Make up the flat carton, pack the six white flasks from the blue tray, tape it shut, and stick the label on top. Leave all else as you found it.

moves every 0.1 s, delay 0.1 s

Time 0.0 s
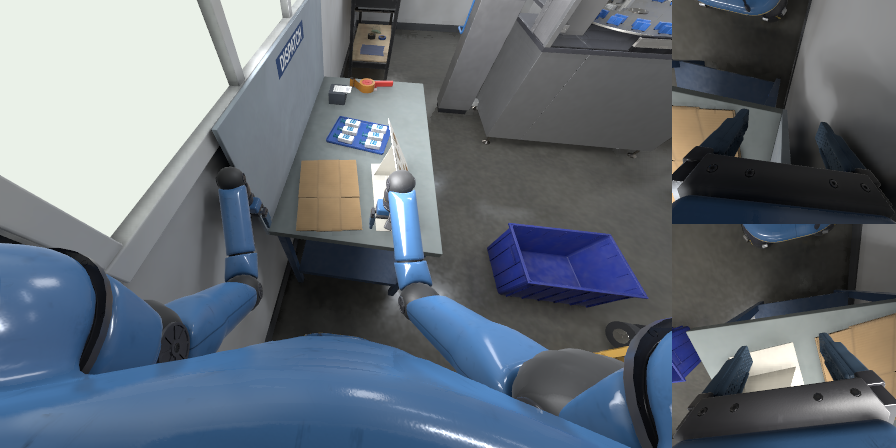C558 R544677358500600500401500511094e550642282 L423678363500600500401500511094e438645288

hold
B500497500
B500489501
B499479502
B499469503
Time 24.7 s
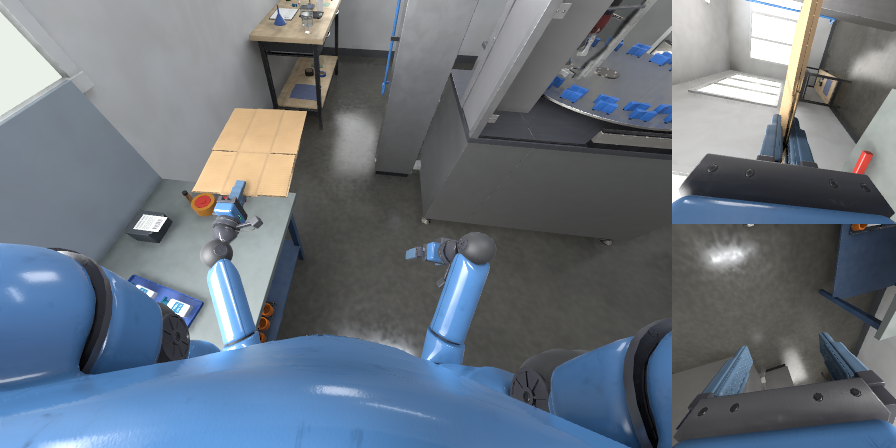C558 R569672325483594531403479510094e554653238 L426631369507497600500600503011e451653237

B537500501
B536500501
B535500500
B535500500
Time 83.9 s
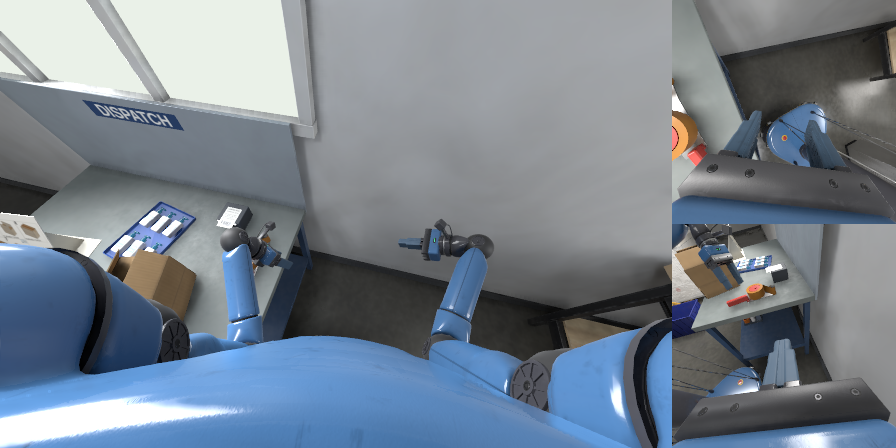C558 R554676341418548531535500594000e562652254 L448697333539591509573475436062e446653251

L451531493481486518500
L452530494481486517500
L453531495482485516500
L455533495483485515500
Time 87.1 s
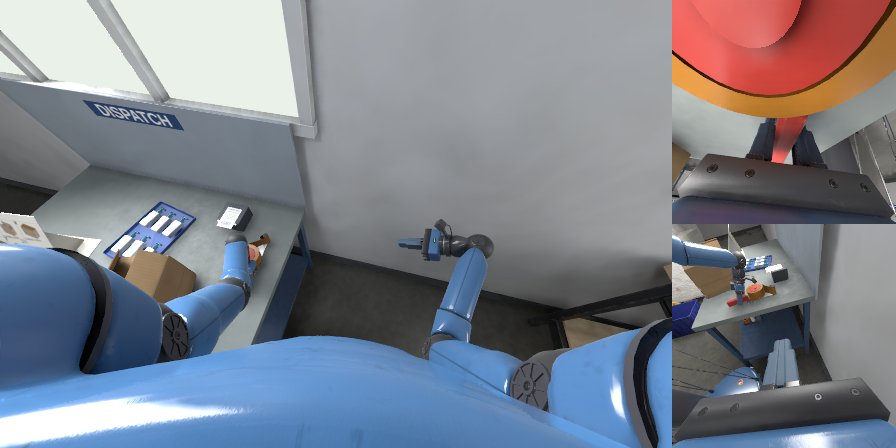C558 R554676341418548531535500594000e562652254 L403742323497591458600500493026e431645287

L500473501501500501500
L500461500502500501500
L499457496505500504500
L497457492508500506500
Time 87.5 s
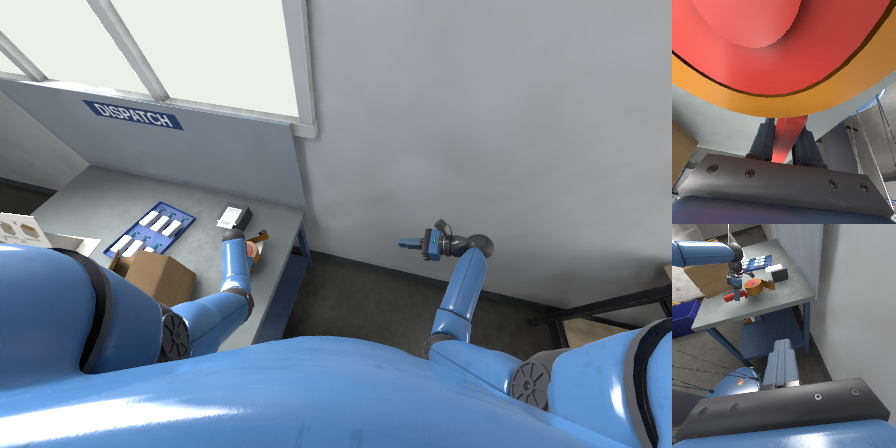C558 R554676341418549531535500594000e562652254 L403731323497591458600500493026e434648279

L497457490510500507500
L497456489510499508500
L496455489510499509500
L496455491511500509500
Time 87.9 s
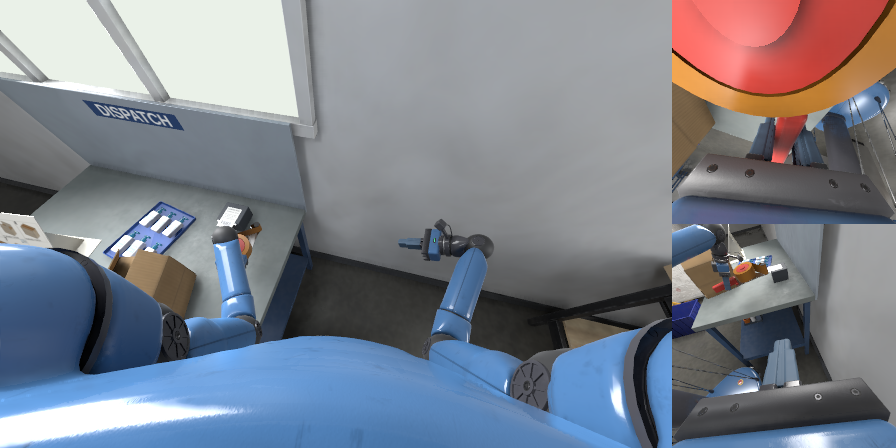C558 R554676341418548531535500594000e562652254 L402712319487595471599511494026e441652263

L496455491512500509500
L496454490511500509500
L496454489511500508500
L497454489511500508500
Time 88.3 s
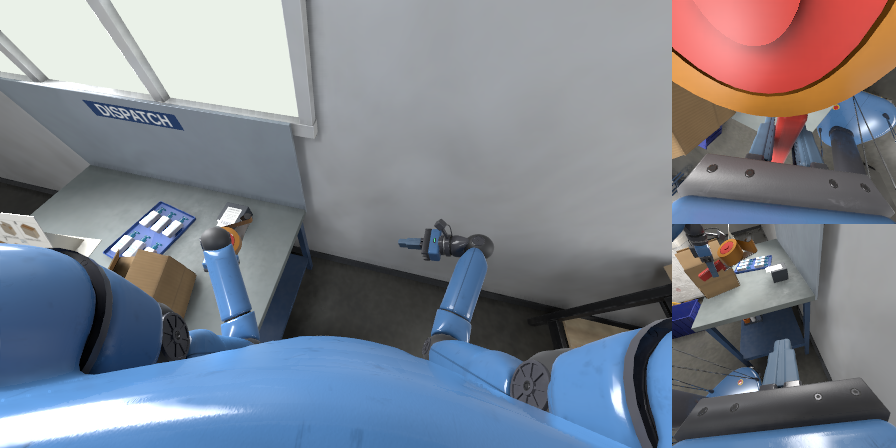C558 R554676341418548531535500594000e562652254 L400692314474596486597526497026e446653251

L497454489511500509500
L497455490511500508500
L497469494508500506500
L499488498
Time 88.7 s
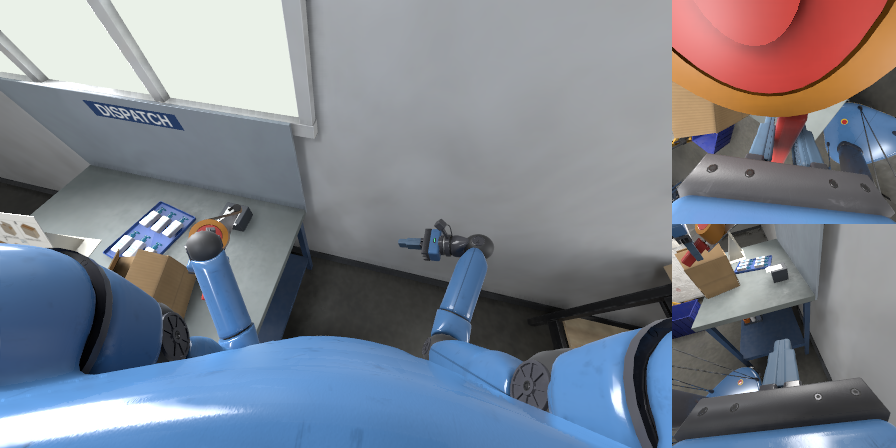C558 R554676341418548531535500594000e562652254 L399672310463593502593537502026e450653243

hold
hold
hold
L500498500502500500500
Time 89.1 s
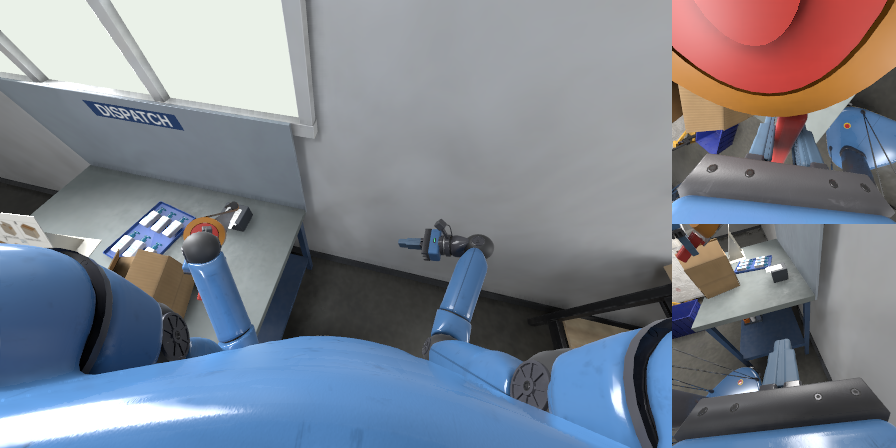C558 R554676341418548531535500594000e562652254 L398670309461592504592539502026e450653242

B498500500
B490502499
L501499499502500500500 B479506498
B467509497
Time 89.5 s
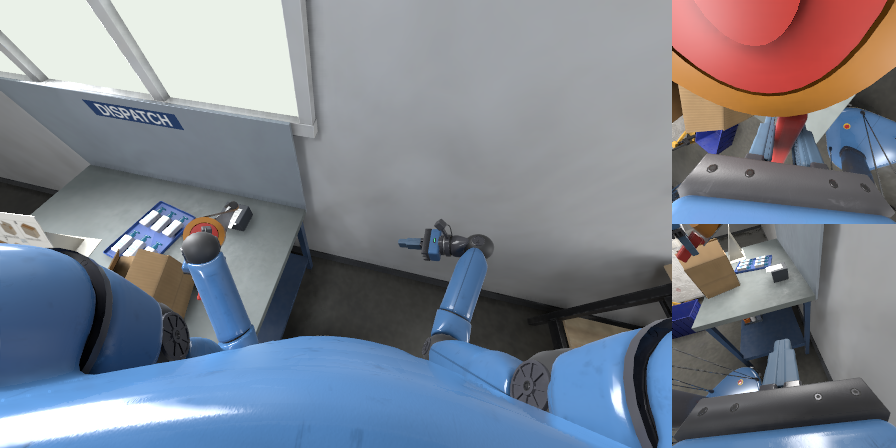C558 R554676341418548531535500594000e562652253 L398670309461592504592539502026e450653241

B456512496
B448514495
L498497495 B443515495
B441516495
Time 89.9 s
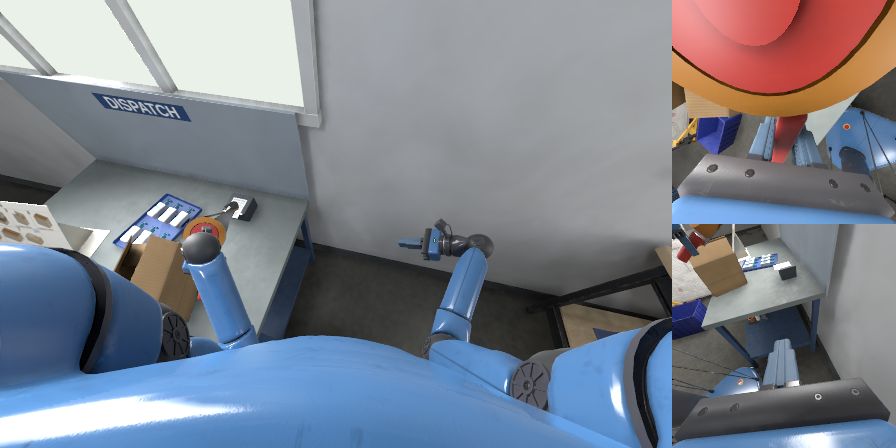C558 R554676341418548531535500594000e562652253 L398670309461592504592539503026e450653241

B441516494
B444515494
B450513495
B458511496
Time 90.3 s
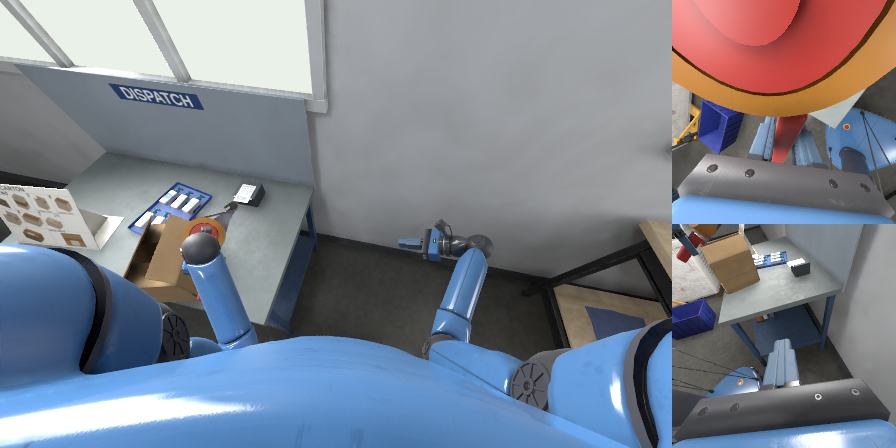C558 R554676341418548531535500594000e562652254 L398670309461592505592539503026e450653242

B468509497
B480506498
B492502499
B499502500
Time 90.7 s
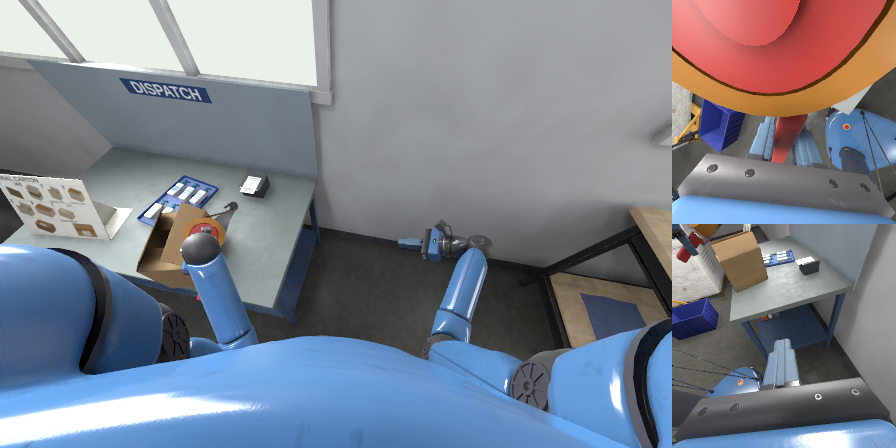C557 R554675342418548531535499594000e563652256 L399670310461592505592539503026e451653244

B501506501
B500511501
B500516500
B500521500
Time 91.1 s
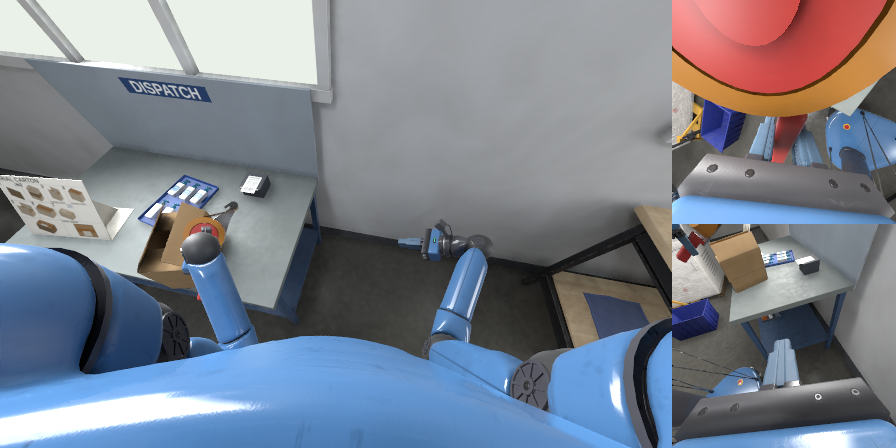C558 R553676341418548531535501594000e560652253 L398670308460592504592540503026e449653240

B499526501
B499530501
B500533501
B501537501
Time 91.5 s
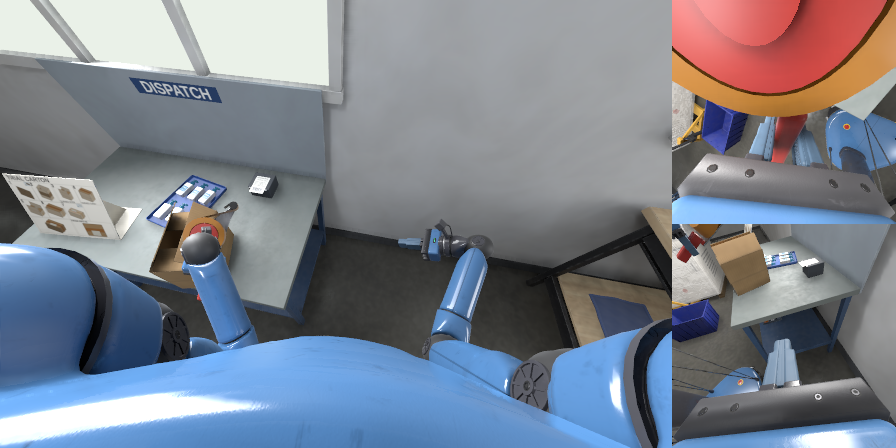C557 R554675341418548531535500594000e562652255 L398670309461592505592539503026e450653242

B500541502
B500544502
B500547501
B500550501
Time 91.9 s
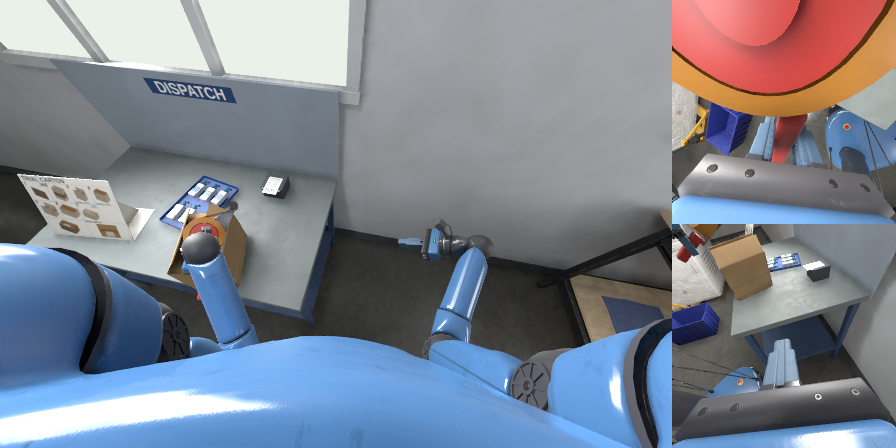C558 R554676341418548531535500594000e561652254 L398670309460592504592539503026e450653241

B500553502
B500554502
B500556502
B500558502
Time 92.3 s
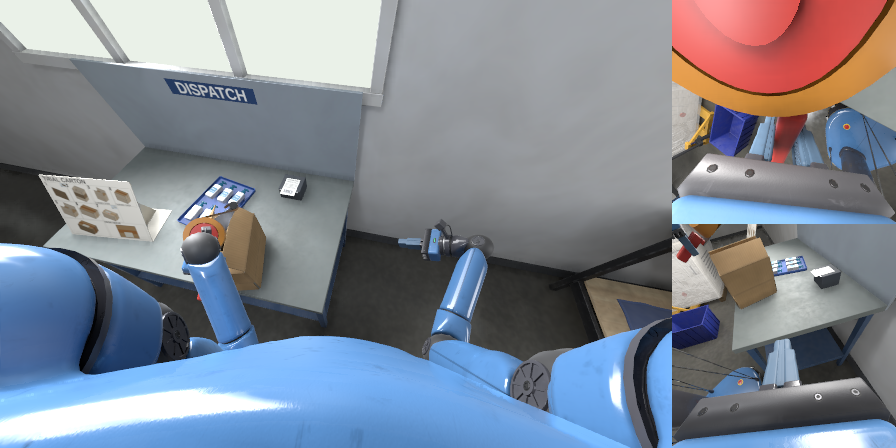C558 R554676341418548531535500594000e562652254 L398670309461592505592539503026e450653242

B500559502
B500560502
B499561502
B499561502
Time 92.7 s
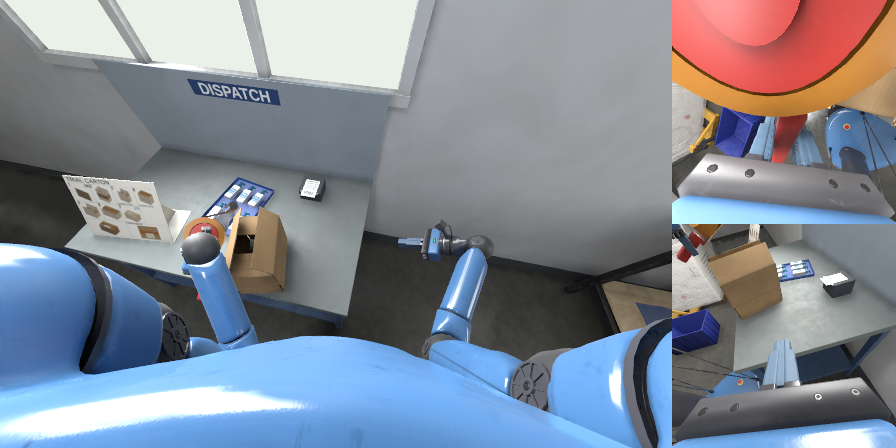C558 R554676341418548531535500594000e559652254 L398670309461592505592539503026e447653242

B500560502
B501558502
B500558501
B500557501
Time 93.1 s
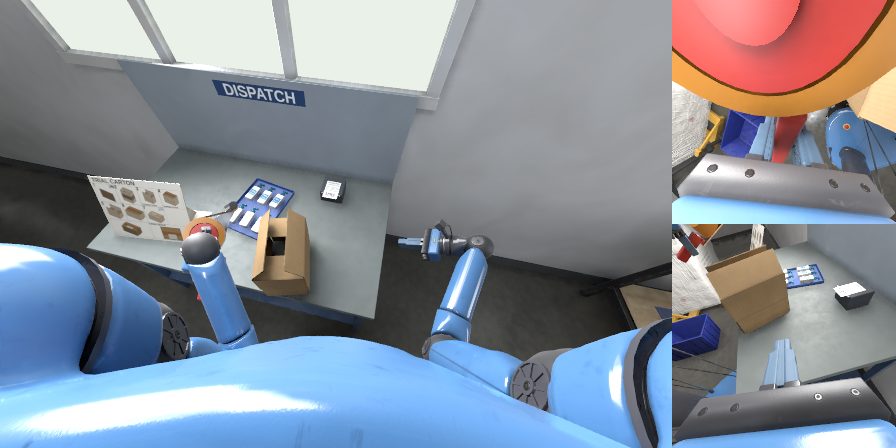C558 R554676341418549531535500594000e563652254 L398670309461592505592539503026e451653242

B500555502
B500552502
B500550502
B500547502
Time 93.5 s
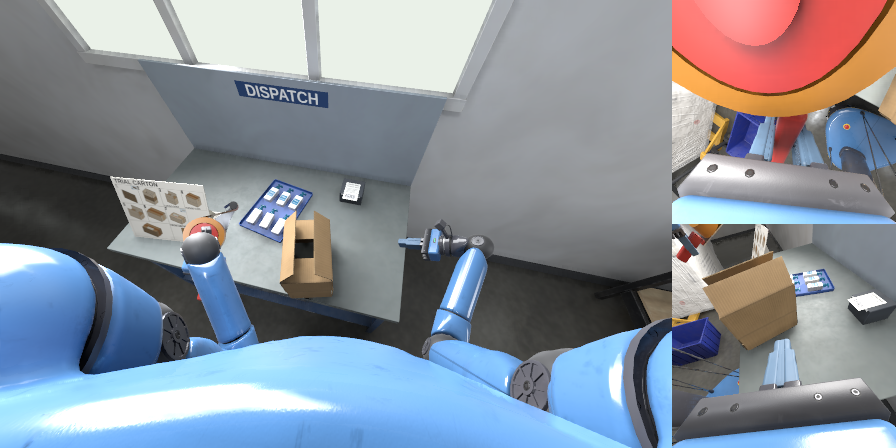C558 R554676341418549531535500594000e563652254 L398670309461592505592539503026e451653241

B500544501
B500540501
B500537501
B500533501
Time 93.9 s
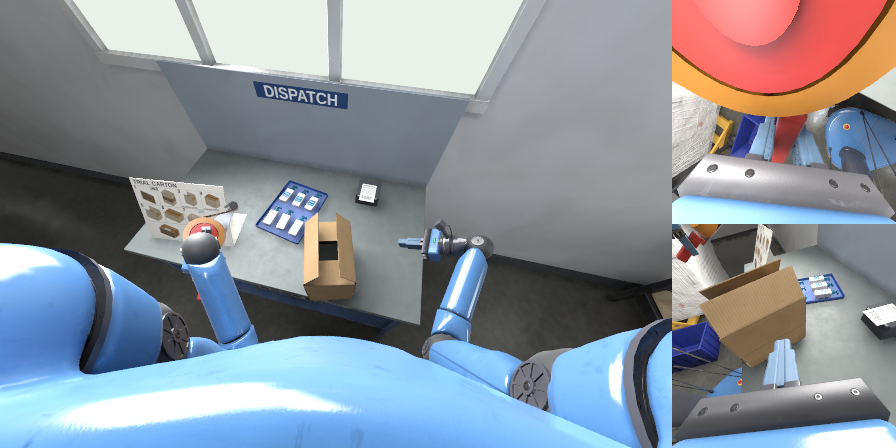C558 R554676341418549531535500594000e563652254 L398670309461592505592539503026e451653241

B500529501
B500525501
B500521501
B500516500
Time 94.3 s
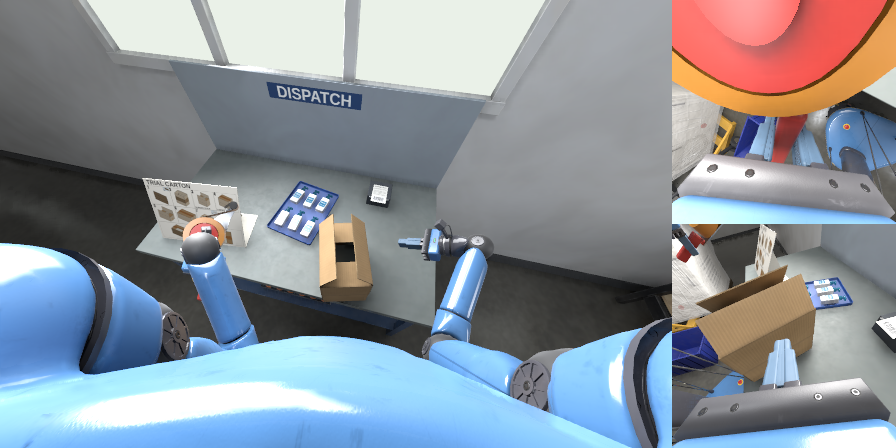C558 R554676341418549531535500594000e562652254 L399670309461592505592539503026e450653242

B500511500
B500506500
hold
hold
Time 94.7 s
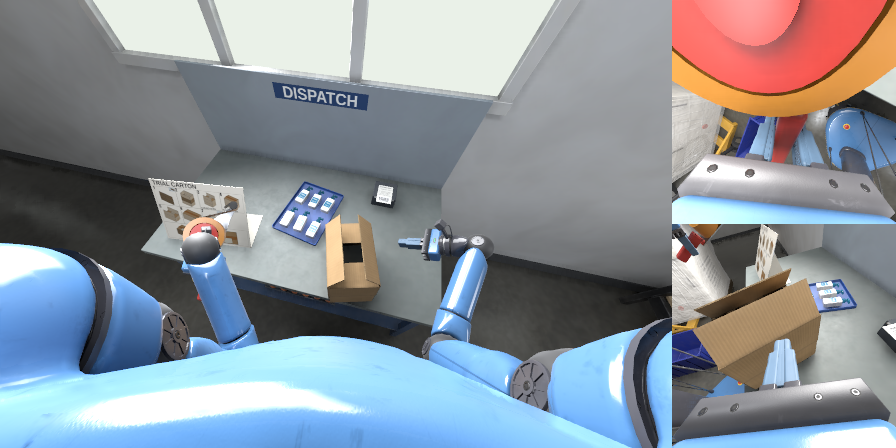C558 R554676341418549531535500594000e563652254 L399670309461592505592539503026e451653241

hold
L501498500
hold
hold
